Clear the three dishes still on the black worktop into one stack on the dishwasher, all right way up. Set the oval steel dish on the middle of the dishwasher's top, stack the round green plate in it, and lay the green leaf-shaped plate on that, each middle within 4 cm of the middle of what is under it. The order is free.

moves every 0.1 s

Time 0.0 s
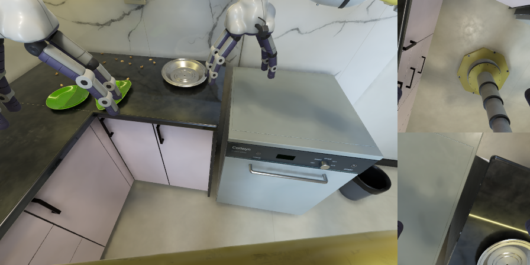C549 R538588406500600500402500480202t529383735i529616735m471616735r471384735e635523341 L420565330500600500598500520201t529617735i529383735m471383735r471617735e318503274

hold
R496502506501500500500
R489504516502500499500
R481508527503500498500
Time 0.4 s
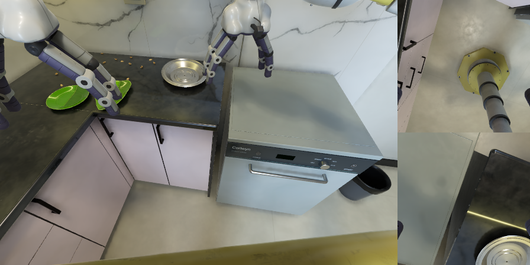C549 R535589411501600502402501480202t529383735i529616735m471616735r471384735e631523342 L420565330500600500598500520201t529617735i529383735m471383735r471617735e318503275

R474510535505500497500
R471512540507500497500
R469512541508500497500
R469512542508500497500
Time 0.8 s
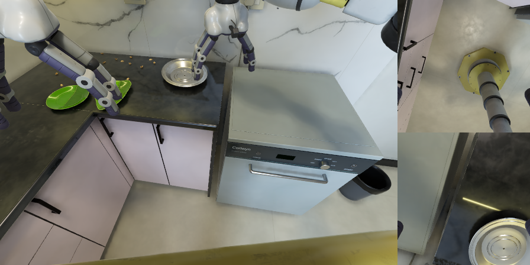C549 R522594429505600508402506480202t529383735i529616735m471616735r471384735e612524348 L420565330500600500598500520201t529617735i529383735m471383735r471617735e318503275

R469512543509500497500
R469512542509500497500
R469512543509499497500
R469511543510499497500
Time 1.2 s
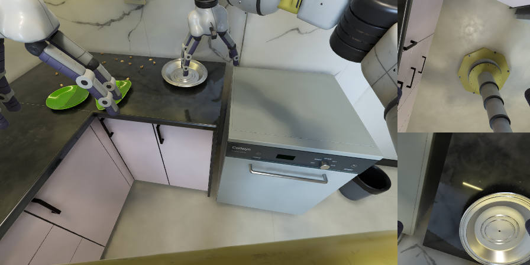C549 R509600448509598515403512480202t529383735i529616735m471616735r471384735e587528351 L420565330500600500598500520201t529617735i529383735m471383735r471617735e318503275

R470511541510500497500
R476509534509500497500
R483506525508500497500
R490503515
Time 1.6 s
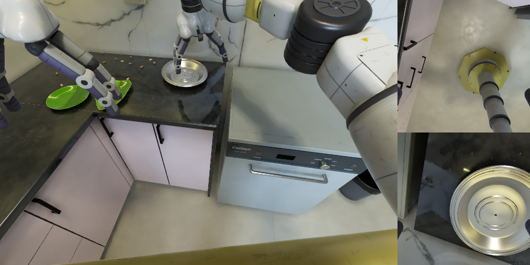C549 R500604460512597522403516481202t529383735i529616735m471616735r471384735e562534349 L420565330500600500598500520201t529617735i529383735m471383735r471617735e318503275

R495500507
hold
hold
R500500500
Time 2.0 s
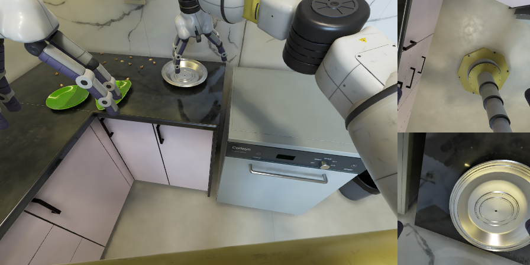C549 R499603462513596525403518482202t529383735i529616735m471616735r471384735e561534349 L420565330500600500598500520201t529617735i529383735m471383735r471617735e318503275

R500500500
R501501503501500500500
R503504512504499501500
R506508523506499502500
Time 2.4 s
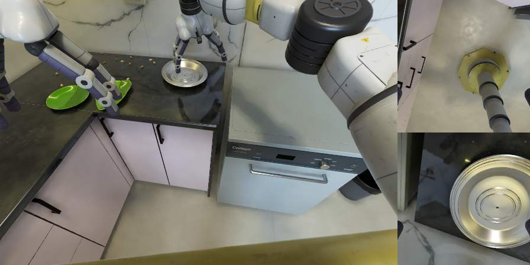C549 R500604465512595529403518482202t529383735i529616735m471616735r471384735e563534349 L420565330500600500598500520201t529617735i529383735m471383735r471617735e318503275

R510512533509499502500
R510515539511498502500
R510519539511498502500
R509522533510498502500
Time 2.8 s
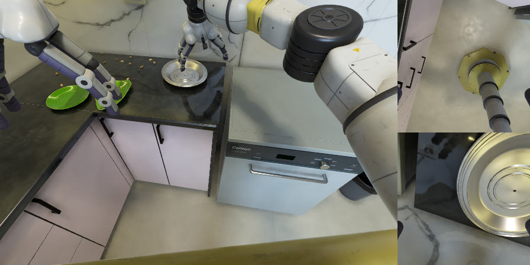C549 R504611481509591540403518482202t529383735i529616735m471616735r471384735e564540350 L420565330500600500598500520201t529617735i529383735m471383735r471617735e318503274

R505525521
R502527510504500501500
R499523504
R500519501501500500500
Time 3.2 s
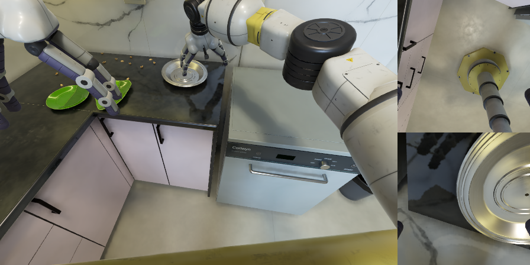C549 R505622486508589544403518482202t529383735i529616735m471616735r471384735e566546352 L420565330500600500598500520201t529617735i529383735m471383735r471617735e318503274

R500510500
R500502500
hold
hold
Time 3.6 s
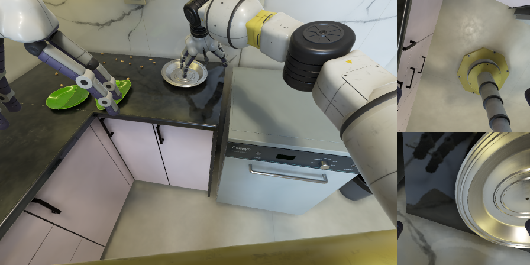C549 R505623486508589544403518482202t529383735i529616735m471616735r471384735e566547352 L420565330500600500598500520201t529617735i529383735m471383735r471617735e318503275

R501501492498500500500
R502501483495501499500
R502500479494501499500
R501500478494501499500
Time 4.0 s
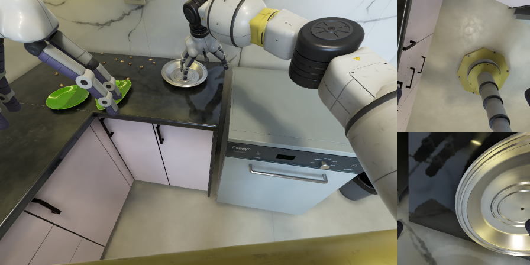C549 R506624479509591539403518482202t529383735i529616735m471616735r471384735e570546352 L420565330500600500598500520201t529617735i529383735m471383735r471617735e318503275

R502501477493501499500
R503501476493501499500
R503501474
R502501469497500500500
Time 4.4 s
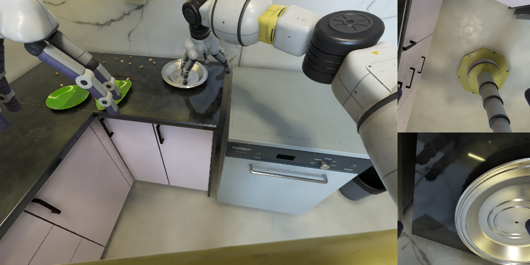C549 R507624467511593534403518483202t529383735i529617735m471616735r471384735e578543353 L420565330500600500598500520201t529617735i529383735m471383735r471617735e318503274

R504501465497500500500e530487500
R503501462
R504501461
R504501462
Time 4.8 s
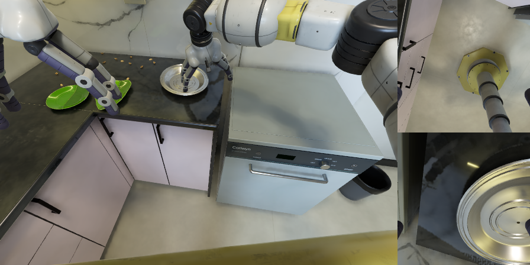C549 R509624451511593535403518483202t529383735i529617735m471616735r471384735e593536353 L420565330500600500598500520201t529617735i529383735m471383735r471617735e318503274

R504501462
R503501462
R503501462
R503501462
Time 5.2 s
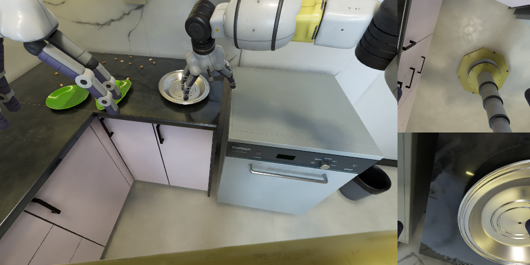C549 R510624434510593534403517483202t529383735i529617735m471616735r471384735e604533351 L420565330500600500598500520201t529617735i529383735m471383735r471617735e318503274

R503501465
R502501468
R502500477
R501500485
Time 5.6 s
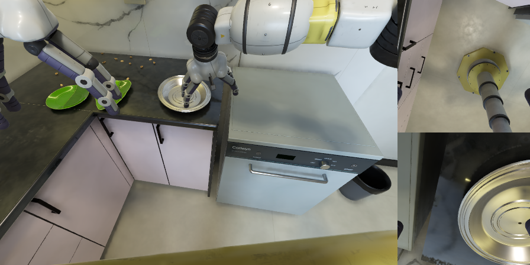C549 R511624422510594534403517483202t529383735i529617735m471616735r471384735e611531350 L420565330500600500598500520201t529617735i529383735m471383735r471617735e318503275

R501496494
R500490500
R499480508e493489499
R498473513
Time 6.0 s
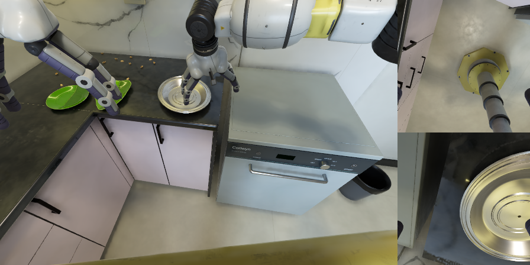C549 R511618423511594532403517482202t529383735i529617735m471616735r471384735e610529349 L420565330500600500598500520201t529617735i529383735m471383735r471617735e318503274

R498473514
R499481510
R500490505
hold
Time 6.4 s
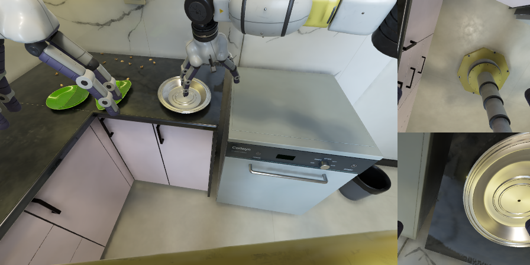C549 R511611427511594531403517482202t529383735i529617735m471616735r471384735e608525349 L420566330500600500598500520201t529617735i529383735m471383735r471617735e318503275

R500500500
hold
R502500500 L499501501t500496500i500504500m500504500r500496500
R511498497498499500500 L493504508500502500500t500495502i500507503m500507503r500493503
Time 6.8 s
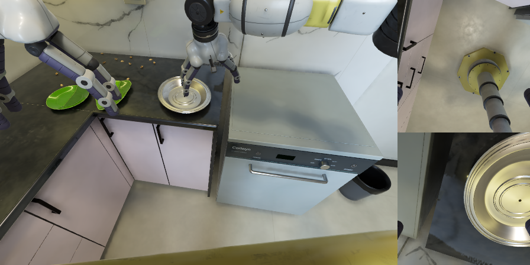C549 R512611427511594532403517482202t529383735i529617735m471616735r471384735e608525349 L419566331500600500598500519201t529614735i529386735m471386735r471614735e318503275

R523496495496497501500 L486508517500504500500t500497500i500503500m500503500r500497500
R537494493493496502500 L479512527500506500500t500496501i500507502m500507502r500493502
R548493490491495502500 L474515533500507500500t500500499i500499499m500499499r500501499e494515502
R552491489490495503500 L471517536500508500500t500497501i500505501m500505501r500495501e494515502
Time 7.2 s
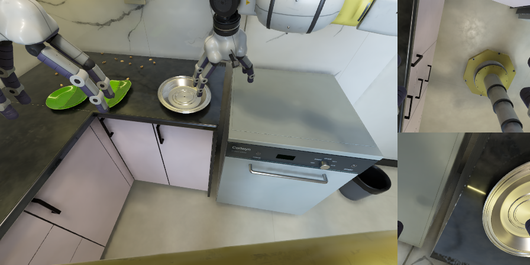C549 R528608422507597523405513473202t529383735i529617735m471616735r471384735e623526346 L409571343501600499600499509195t529611735i529390736m471390736r471610736e315509275

R554490488490495503500 L469517538501508501500t500502499i500496498m500496498r500503498e494516503
R553491489489495502500 L468517538502508501500e496514504
R552492489489496501500 L469517537502507502500
R550491489490496501500 L469517538502507502500
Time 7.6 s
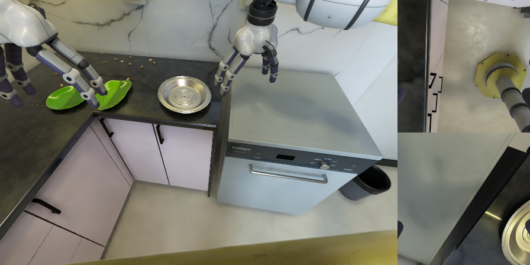C549 R551604417501600510407505464202t529383735i529617735m471616735r471384735e643528339 L395579360501600498600499496199t529613735i529388735m471387735r471612734e313516278

R547493490491496501500 L470517537502508501500r500501500
R536495493492497500500 L470517537502508501500e501509506
R524496495494498500500e508498495 L469517537502508502500
R512498497 L469517538502508502500
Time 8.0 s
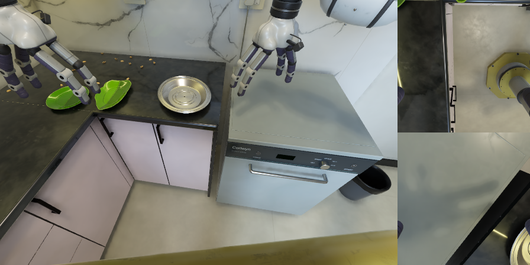C549 R565602413499600501409499459202t529383735i529617735m471616735r471384735e653529334 L382587376502600498598498482200t529613735i529387734m471387734r471613734e314521281

L469517538503507502500
L469517538503507502500
L469517538503508502500
L469517538503508502500
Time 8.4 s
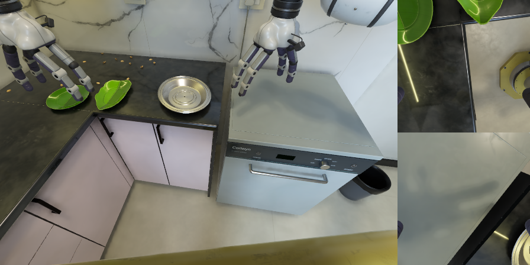C549 R565602413500600500408500460202t529383735i529617735m471616735r471384735e653529334 L368594393502600498595498470200t529613735i529387734m471387734r471613734e317527288

L469517539503508502500e510505514
L470517538503508502500
L470517538503508502500
L470517538503507502500
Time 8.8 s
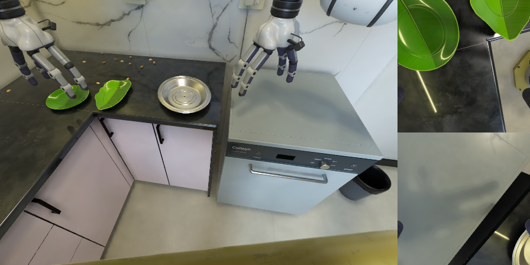C549 R566601413500600500408500460202t529383735i529617735m471616735r471384735e652529334 L354602409502600498591497458200t529613735i529387734m471387734r471613734e323531296

L469517538503507502500
L469517539503508503500
L470519538503508503500
L476524532502506503500
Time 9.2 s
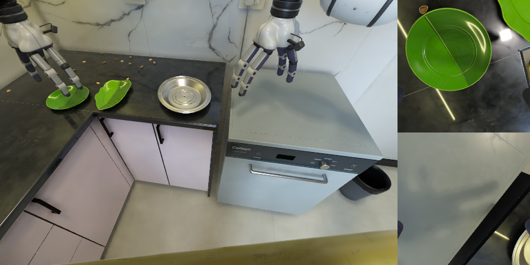C549 R566601413500600500408500460202t529383735i529617735m471616735r471384735e652529334 L341610425503600498585496447200t529613735i529387734m471387734r471613734e334536307

L483529523503504503500
L491528513
L498520504
L501510501
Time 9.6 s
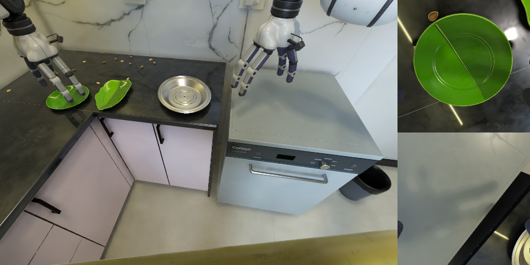C549 R566601413500600500408500460202t529383735i529617735m471616735r471384735e653529334 L337621429501600499583499445200t529613735i529387734m471387734r471613734e338542312

hold
hold
hold
L500508499500500500500
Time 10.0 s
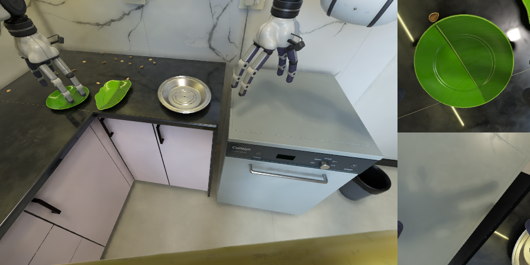C549 R566601413500600500408500460202t529383735i529617735m471616735r471384735e653529334 L337621429500600500583500445200t529613735i529387734m471387734r471613734e337542311

L500516499
L500521499
L500519500
L500516500e499503500
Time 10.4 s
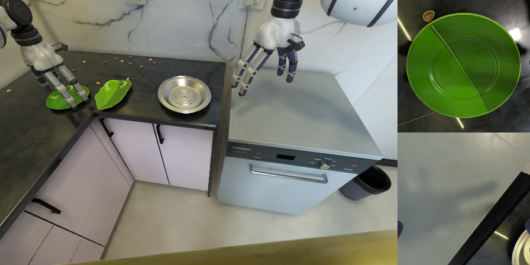C549 R566601413500600500408500460202t529383735i529617735m471616735r471384735e653529334 L337630429500600500583500445200t529613735i529387734m471387734r471613734e336546311

L500513500e499503500
L500507500e499502501
L500502500
hold
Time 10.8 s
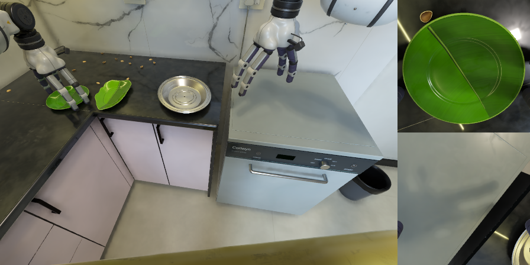C549 R566601413500600500408500460202t529383735i529617735m471616735r471384735e653529334 L337633429500600500583500445200t529613735i529387734m471387734r471613734e336546311

hold
Lt500495500i500505500m500506500r500495500
hold
Lt500495500i500505500m500505500r500495500
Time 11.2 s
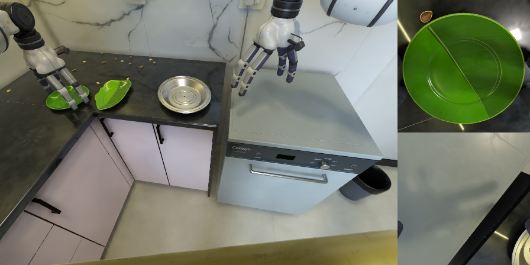C549 R566601413500600500408500460202t529383735i529617735m471616735r471384735e653529334 L337632429500600500583500445189t529608735i529392735m471393735r471607735e336546311

Li500505500m500505500r500495500
Lt500498500i500505500m500505500r500495500
Lt500498500i500505500m500505500r500495500
Lt500497500i500505500m500505500r500496500
Lt500497500i500505500m500505500r500501500
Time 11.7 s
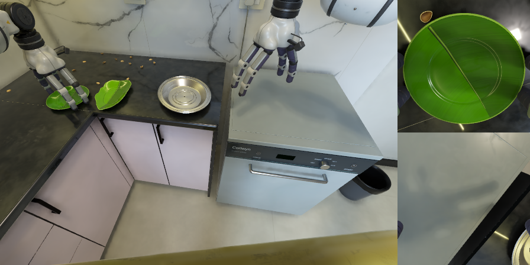C549 R566601413500600500408500460202t529383735i529617735m471616735r471384735e653529334 L337633429500600500583500445180t529604735i529398735m471399735r471603734e336546311

Lt500496500i500499500m500499500r500501500
L500500500t500499500i500503501m500503501r500496501
Lt500495501i500508502m500508502r500488502
Lt500492502i500517503m500517503r500484503
Lt500491502i500517503m500517503r500484503
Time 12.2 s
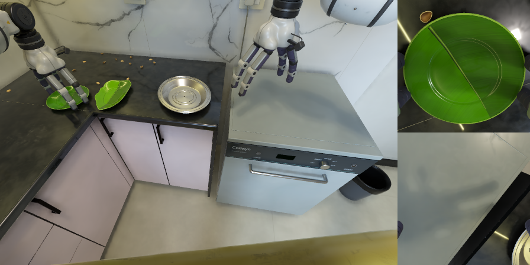C549 R566601413500600500408500460202t529383735i529617735m471616735r471384735e653529334 L337633429500600500583500445176t530602735i529400735m471401735r471602735e336546311

Lt500491502r500484503
L500498500i500515502m500515502
L500490500
L500480500
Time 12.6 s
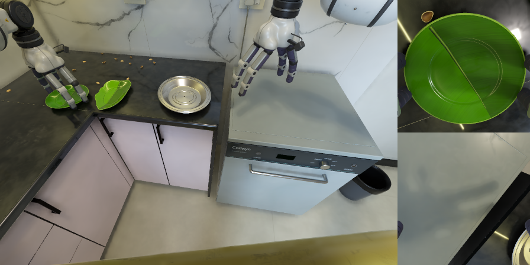C549 R566602413500600500408500460202t529383735i529617735m471616735r471384735e653529334 L337630429500600500583500445176t530603735i529401735m471402735r471602735e336546311

L500476500
L500478500
L500488500
hold
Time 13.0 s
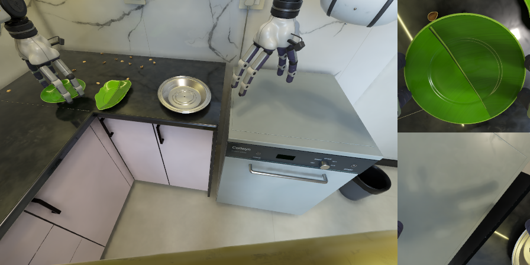C549 R566602413500600500408500460202t529383735i529617735m471616735r471384735e653529334 L337623429500600500583500444176t530603735i529401735m471402735r471602735e336542311

hold
hold
L509492500
L520485501
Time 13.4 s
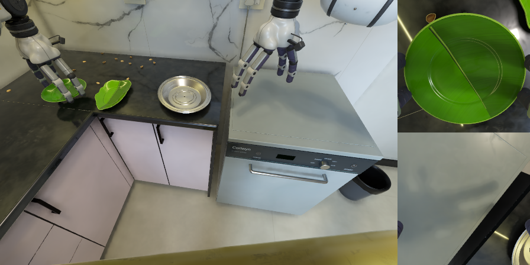C549 R566601413500600500408500460202t529383735i529617735m471616735r471384735e653529334 L340621429500600500583500445176t530603735i529401735m471402735r471602735e337542311

L533480501500501500500
L541482501499503500500
L547489502499505500500
L550497502500506500500
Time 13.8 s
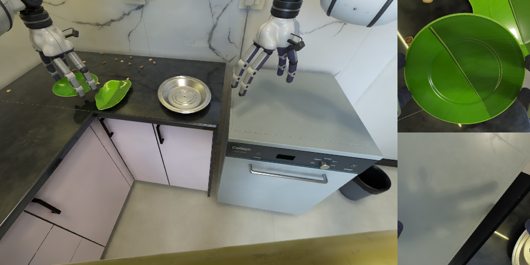C549 R566602413500600500408500460202t529383735i529617735m471616735r471384735e652529334 L359615430500600500580500440176t530603735i529401735m471402735r471602735e340538313

L552500502500507500500
L553500502499507499500
L553499502499507499500e520497512
L551500502500507499500e519495511
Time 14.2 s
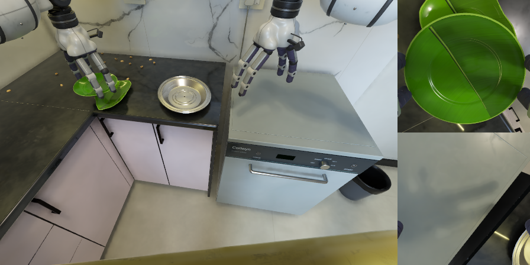C549 R566602413500600500408500460202t529383735i529617735m471616735r471384735e652529334 L381615431499600500574501432176t530603735i529401735m471402735r471602735e347537317

L552499501500507499500
L553499501499507499500
L551500502499507499500
L551501502500507499500
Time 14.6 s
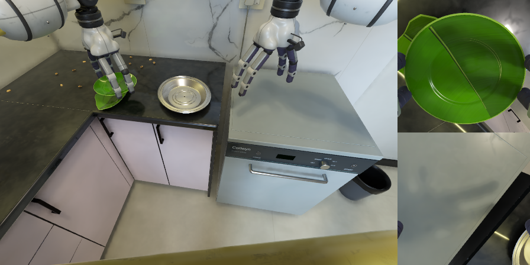C549 R566602413500600500408500460202t529383735i529617735m471616735r471384735e652529334 L404615432499600500566500425176t530603735i529401735m471402735r471602735e357536323

L552500502500507499500
L553499502500507499500
L552500502500507499500
L550500501500507499500
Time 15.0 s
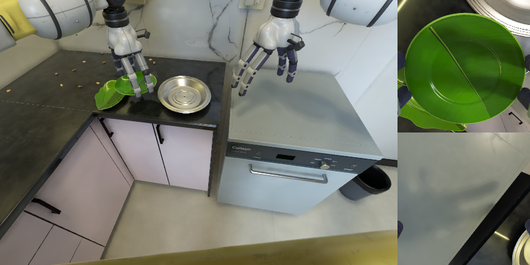C549 R566601413500600500408500460202t529383735i529617735m471616735r471384735e652529334 L428615433500600499557499418176t530603735i529401735m471402735r471602735e371536328

R500500500500500500500 L551500502501507499500e531497509
L551500502501506500500
L551499501501506500500
L552500502501507500500
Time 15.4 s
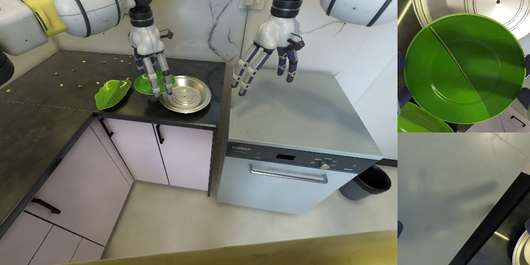C549 R566601413500600500408500460202t529383735i529617735m471616735r471384735e652529334 L450614433500600500549500413176t530603735i529401735m471402735r471602735e387536333

L552500502500507500500
L553501502500507499500
L548505502501505500500
L542509501502502500500
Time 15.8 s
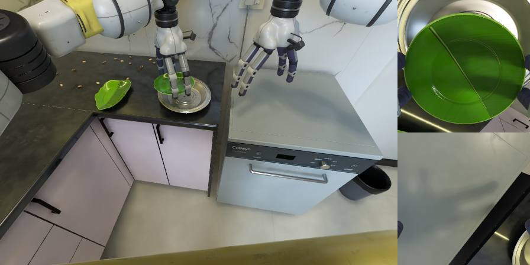C549 R566601413500600500408500460202t529383735i529617735m471616735r471384735e652529334 L472616434500600498541499409176t530603735i529401735m471402735r471602735e407538336

L533510501502501500500
L520509502
L509505501
L502501501
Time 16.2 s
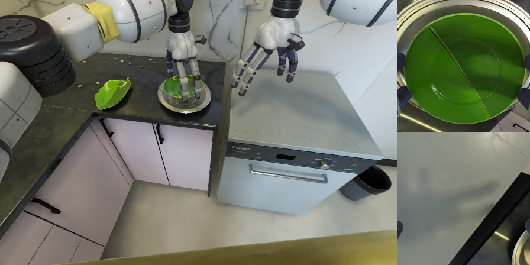C549 R566601413500600500408500460202t529383735i529617735m471616735r471384735e652529334 L481619435499600500540500408176t530603735i529401735m471402735r471602735e417540336

hold
hold
R500500500 L499507500500500499500
L499515500i501514502m501514502r501482503
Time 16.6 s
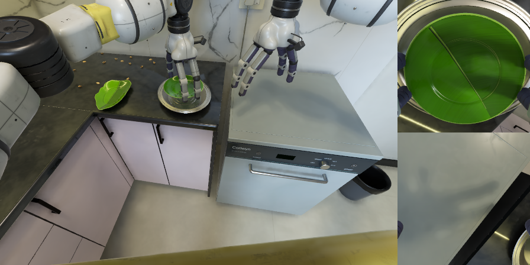C549 R566601413500600500408500460202t529383735i529617735m471616735r471384735e652529334 L480621435500600500540500408176t530603735i529401735m471402735r471602735e415541337

L500517500
L501514500
L501512500
L500511500
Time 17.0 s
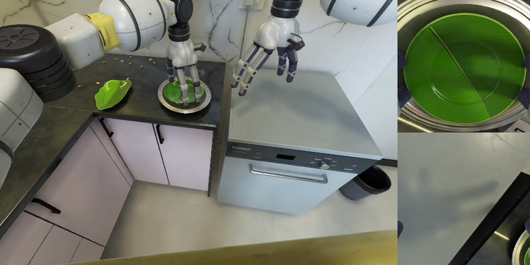C549 R566601413500600500408500460202t529383735i529617735m471616735r471384735e652529334 L481628435500600500540500408176t530603735i529401735m471401735r471602735e415544337

L500506500
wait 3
L500501500t500495501i500507501m500507501r500491502
Lt500499500i500500501m500500501r500500501
Lt500502500i500498500m500498500r500502500
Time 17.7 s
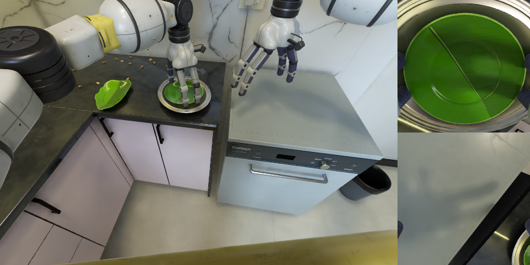C549 R566601413500600500408500460202t529383735i529617735m471616735r471384735e652529334 L480628435500600500540500408177t530603735i529400735m471401735r471602735e414545337

L500501500t500504500i500496500m500496500r500504500
Lt500506500i500493500m500492500r500506500
Li500491499m500491499r500507499
Lt500506499i500490499m500489499r500507499
